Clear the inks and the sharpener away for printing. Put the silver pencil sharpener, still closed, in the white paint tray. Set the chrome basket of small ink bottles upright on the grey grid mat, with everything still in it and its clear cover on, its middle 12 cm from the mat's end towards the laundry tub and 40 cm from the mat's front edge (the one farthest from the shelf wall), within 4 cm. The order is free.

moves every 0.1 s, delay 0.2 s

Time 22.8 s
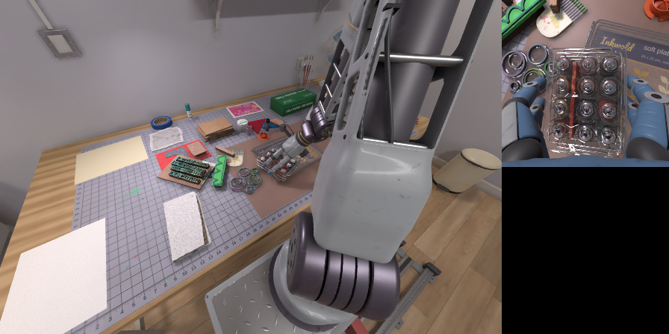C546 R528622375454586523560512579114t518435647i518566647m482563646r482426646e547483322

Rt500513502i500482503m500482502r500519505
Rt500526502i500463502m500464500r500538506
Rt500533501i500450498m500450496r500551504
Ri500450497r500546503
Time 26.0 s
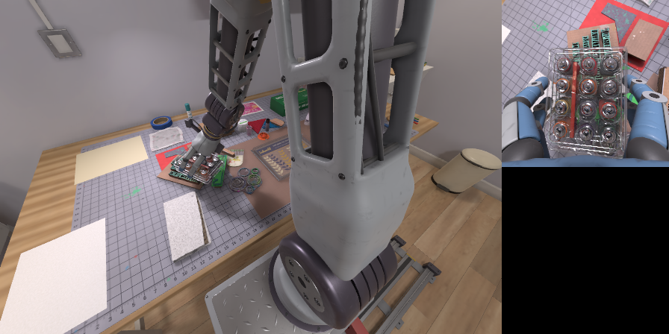C546 R448606355450586509537512592109t518438648i518563647m482560647r482437648e509476304

R446499487500495500500
R446498487500494500500
R446499488500494501500
R447498488500495501500
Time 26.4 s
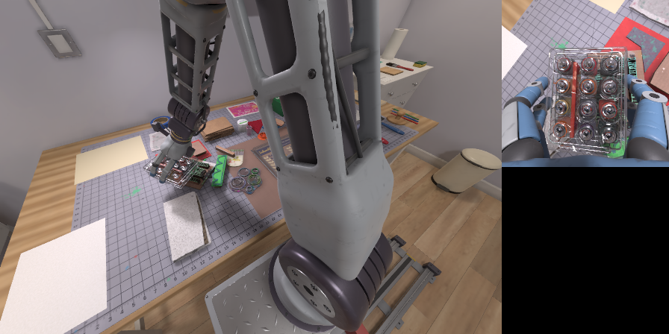C546 R425606350449586505530512595109t518438648i518563647m482560647r482437648e498480304

R447498488500495501500
R446498487500495501500
R446500487500494500500
R447502487500494500500
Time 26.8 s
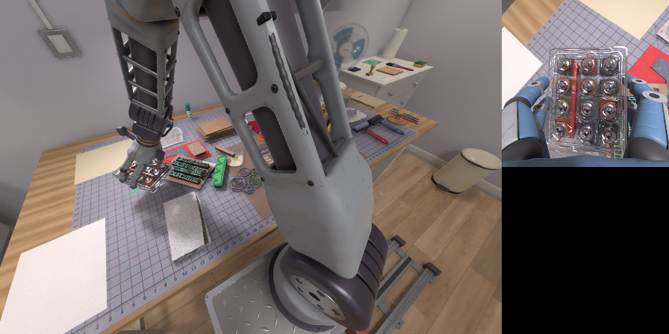C546 R403606345449586501523512597109t518438648i518563647m482560647r482437648e486485304

R450506489500494501500
R457514490500495501500
R466522492500495500500
R478528495500496500500
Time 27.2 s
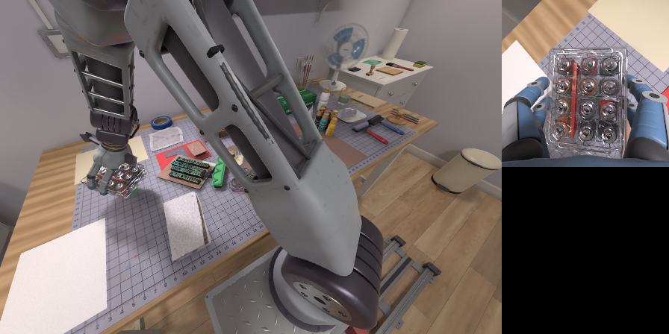C546 R381608339449586497514512598109t518438648i518563647m482560647r482437648e473494305

R487529498500497501500
R494526499
R497522499500499500500
R499515500i499448496r499537503
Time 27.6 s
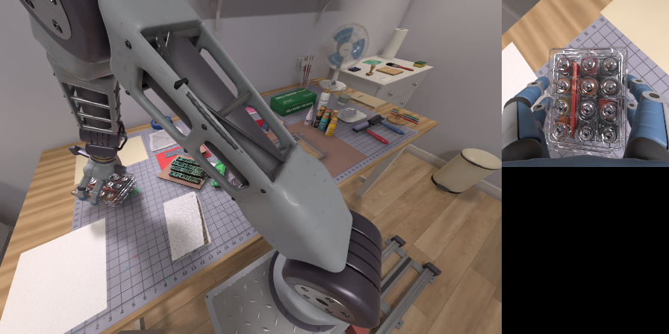C546 R373620337449586494509512599109t518438648i518563647m482560647r482437648e464503308

R500510501
R501505500
hold
hold
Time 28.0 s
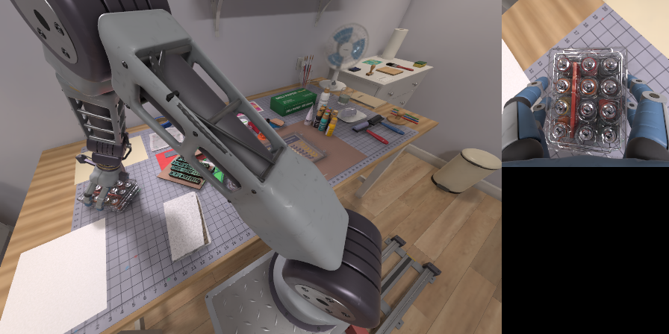C546 R372626337449586494509512599109t518438648i518563648m482560647r482437648e462506309

hold
R500501500t500516502i500473502m500474501r500518504
Rt499500500i500500501m500500501r500500501
Rt500499500i500501500m500501500
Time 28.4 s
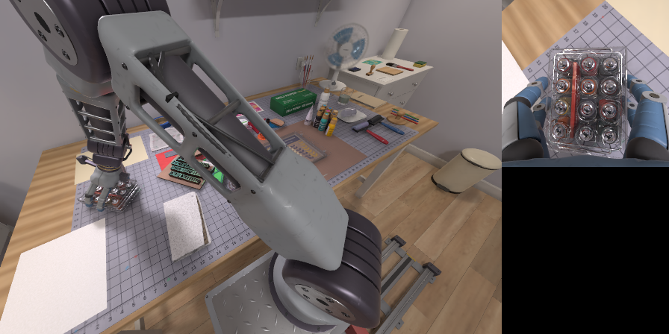C546 R372627337449586494509512599109t518438648i518563647m482560647r482437648e462506309

Rr500501501
Rt500499500i500499500m500499500r500502501
Rt500499500i500500501m500500501r500502501
Rt500495500i500504500m500504500r500499501
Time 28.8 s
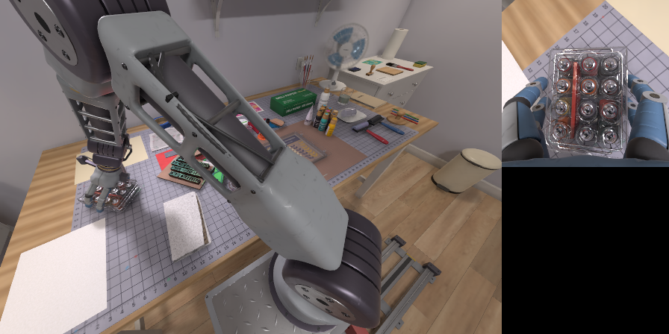C546 R372627337449586494509512599114t518436647i518566647m482563646r482432648e462506309

Rt500491500i500508500m500512500r500497501
Rm500514499r500496500
Rm500512498r500497499
Rm500502500
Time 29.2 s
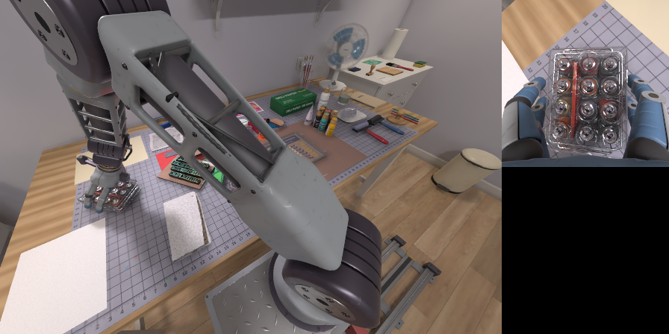C546 R372627337449586494509512599126t518428647i518573647m482571647r482427647e462506309

Ri500499500m500497501
R500495500t501500499
R500485500
R500472500r500501500
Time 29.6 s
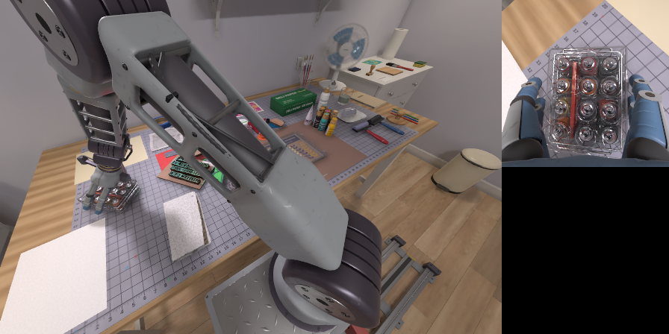C546 R372626337449586494509512599126t518426647i518573647m482575647r482425646e462505309

R500461500
R505454498
R514451493
R524455489
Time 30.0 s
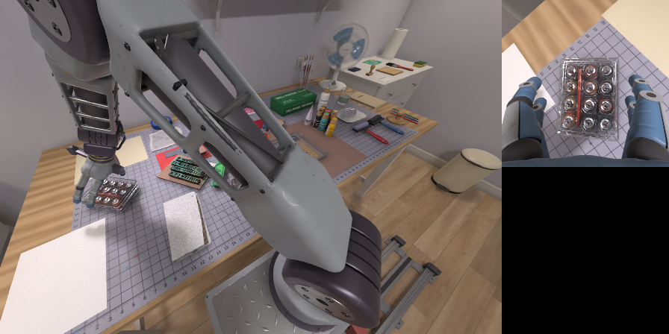C546 R373612337449586494509512599126t519426646i518573647m482574647r482426647e468498305

R530464487
R532473487
R529477488
R524481490
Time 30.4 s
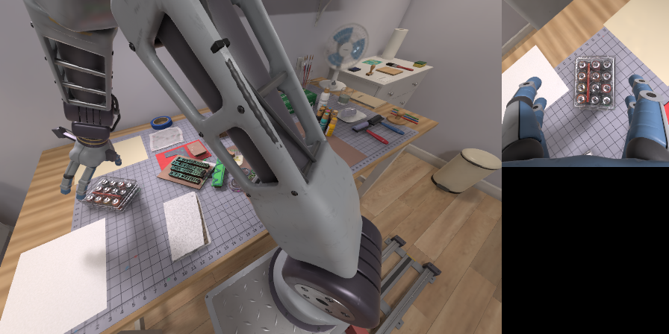C546 R384596332449586494509512599126t519426646i518573647m482574647r482426646e482485298

R519485492
R513490494500500500500
hold
hold
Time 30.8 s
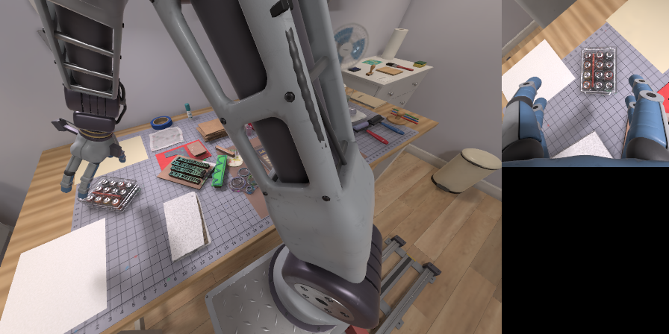C546 R393589329449586494509512599126t519426646i518573647m482574647r482426646e490480294

hold
R500500500
hold
hold
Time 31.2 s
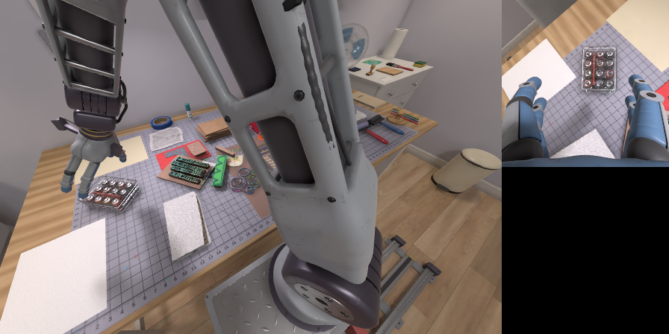C546 R393589328449586494509512599126t519426646i518573647m482574647r482426646e491480294

hold
hold
hold
hold
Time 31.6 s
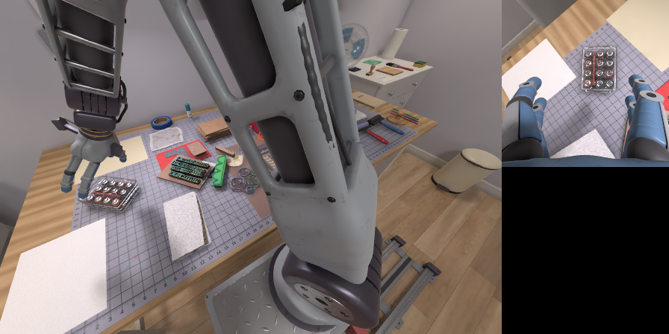C546 R393589328449586494509512599126t519426646i518573647m482574647r482426646e491480294

done
